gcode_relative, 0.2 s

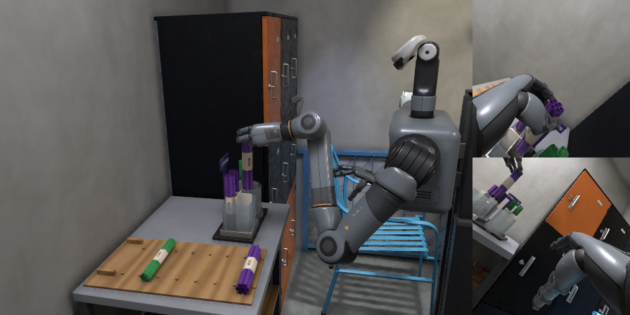R 292 -271 62, 78 1 -62, 62 0 78, 96, tips 17 -13 122, 29 106 123, 6 107 125, -18 107 121. L 554 84 343, 72 -60 -35, -64 -77 -1, 31, tips 17 -23 123, 26 -71 124, 6 -70 125, -14 -43 57. Base. Camera 136 1256 663, 35 -89 -30, -93 -36 -4

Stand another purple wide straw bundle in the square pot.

T2 G91 G1 X0.5 Y0.0 Z-2.6 A1.2 B0.9 C0.0 S16.0
